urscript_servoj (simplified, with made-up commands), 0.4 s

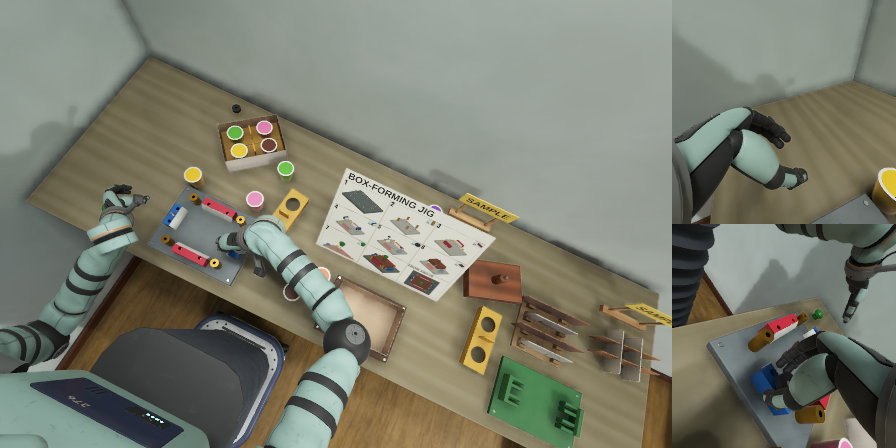R joints 64 24 -72 81 108 -63 -31, 410 57 65, 0 0 -100, -26 96 0, 32, tips 13 17 105, 17 61 105, 4 62 105. L joints 1 12 -6 125 5 -111 142, 420 342 116, 63 0 -78, 1 -100 1, 39, tips 12 -13 104, 17 -65 105, 4 -65 105. Torso joints 290. Base. Camera 300 -187 964, 32 4 -95, 43 -90 11
right: servoj([1.1087, 0.4201, -1.2486, 1.4087, 1.8769, -1.1004, -0.5425])
right: rq_move(154)
right: set_thumb([0.013, 0.017, 0.105])
right: set_index([0.017, 0.061, 0.105])
right: set_middle([0.004, 0.062, 0.105])
left: servoj([0.0133, 0.2166, -0.1069, 2.1861, 0.0839, -1.9357, 2.4704])
left: rq_move(131)
left: set_thumb([0.012, -0.013, 0.104])
left: set_index([0.017, -0.065, 0.105])
left: set_middle([0.004, -0.065, 0.105])
set_torso([0.290])
set_base([0.000, 0.000, 0.0000])

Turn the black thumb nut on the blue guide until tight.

right: servoj([1.1452, 0.3149, -1.2098, 1.1952, 1.9577, -1.1537, -0.6510])
right: rq_move(157)
right: set_thumb([0.013, 0.017, 0.104])
right: set_middle([0.004, 0.061, 0.105])
left: servoj([0.0132, 0.2158, -0.1077, 2.1873, 0.0829, -1.9369, 2.4706])
left: set_thumb([0.013, -0.013, 0.104])
left: set_index([0.017, -0.064, 0.105])
